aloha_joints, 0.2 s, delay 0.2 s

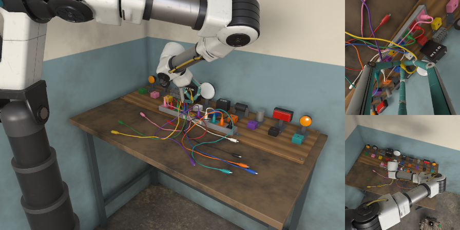R joints 52 78 -94 120 18 -56 92, 526 -440 117, 53 -22 -82, 78 -25 57, 7, tips 0 -11 197, 8 5 198, -8 5 198. Torso joints 497. Base. Camera -589 -516 608, 88 13 -46, 14 -99 -1
[0.910, 1.354, -1.643, 2.089, 0.316, -0.986, 1.605, 0.04, 0.000, -0.011, 0.197, 0.008, 0.005, 0.198, -0.008, 0.005, 0.198, 0.497, 0.000, 0.000, 0.000]

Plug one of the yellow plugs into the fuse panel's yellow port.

[1.046, 1.318, -1.592, 1.960, 0.921, -0.967, 1.217, 0.15, 0.000, 0.011, 0.189, -0.020, -0.011, 0.183, 0.021, -0.012, 0.183, 0.497, 0.000, 0.000, 0.000]
